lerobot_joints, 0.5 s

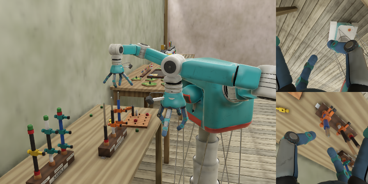R joints 81 86 -62 111 106 -96 -5, 409 -369 342, 0 0 -100, 65 76 0, 34, tips 0 -24 123, 94 0 111, 0 24 123, -93 0 111. L joints 93 89 -71 114 -69 95 5, 389 360 367, 0 0 -100, 75 -66 0, 30, tips 0 22 123, 96 0 109, 0 -22 123, -96 0 108. Torso joints 430. Base. Camera 749 1100 728, -29 -92 -28, -95 31 -2
{"right_j1.pos": 81.3, "right_j2.pos": 86.3, "right_j3.pos": -62.4, "right_j4.pos": 110.5, "right_j5.pos": 106.1, "right_j6.pos": -96.3, "right_j7.pos": -5.4, "right_grip.pos": 27, "right_thumb_x.pos": 0.0, "right_thumb_y.pos": -23.9, "right_thumb_z.pos": 123.1, "right_index_x.pos": 93.7, "right_index_y.pos": 0.0, "right_index_z.pos": 110.6, "right_middle_x.pos": 0.0, "right_middle_y.pos": 23.9, "right_middle_z.pos": 123.2, "right_ring_x.pos": -93.3, "right_ring_y.pos": 0.0, "right_ring_z.pos": 110.9, "left_j1.pos": 92.6, "left_j2.pos": 89.4, "left_j3.pos": -71.3, "left_j4.pos": 114.2, "left_j5.pos": -69.2, "left_j6.pos": 95.4, "left_j7.pos": 5.0, "left_grip.pos": 24, "left_thumb_x.pos": 0.0, "left_thumb_y.pos": 22.0, "left_thumb_z.pos": 123.0, "left_index_x.pos": 96.1, "left_index_y.pos": 0.0, "left_index_z.pos": 108.5, "left_middle_x.pos": 0.0, "left_middle_y.pos": -21.7, "left_middle_z.pos": 123.4, "left_ring_x.pos": -96.1, "left_ring_y.pos": 0.0, "left_ring_z.pos": 108.4, "t1.pos": 429.9, "forward.pos": 0.0, "left.pos": 0.0, "turn_left.pos": 0.0}

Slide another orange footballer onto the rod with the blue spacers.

{"right_j1.pos": 75.9, "right_j2.pos": 101.7, "right_j3.pos": -61.8, "right_j4.pos": 107.4, "right_j5.pos": 108.5, "right_j6.pos": -95.1, "right_j7.pos": -2.4, "right_grip.pos": 28, "right_thumb_x.pos": 0.0, "right_thumb_y.pos": -24.6, "right_thumb_z.pos": 123.1, "right_index_x.pos": 96.4, "right_index_y.pos": 0.0, "right_index_z.pos": 108.3, "right_middle_x.pos": 0.0, "right_middle_y.pos": 24.1, "right_middle_z.pos": 123.1, "right_ring_x.pos": -95.8, "right_ring_y.pos": 0.0, "right_ring_z.pos": 109.2, "left_j1.pos": 92.6, "left_j2.pos": 89.4, "left_j3.pos": -71.3, "left_j4.pos": 114.2, "left_j5.pos": -69.2, "left_j6.pos": 95.4, "left_j7.pos": 5.0, "left_grip.pos": 24, "left_thumb_x.pos": 0.0, "left_thumb_y.pos": 22.1, "left_thumb_z.pos": 123.0, "left_index_x.pos": 96.1, "left_index_y.pos": 0.0, "left_index_z.pos": 108.5, "left_middle_x.pos": 0.0, "left_middle_y.pos": -21.8, "left_middle_z.pos": 123.4, "left_ring_x.pos": -96.2, "left_ring_y.pos": 0.0, "left_ring_z.pos": 108.3, "t1.pos": 429.9, "forward.pos": 0.0, "left.pos": 0.0, "turn_left.pos": 0.0}
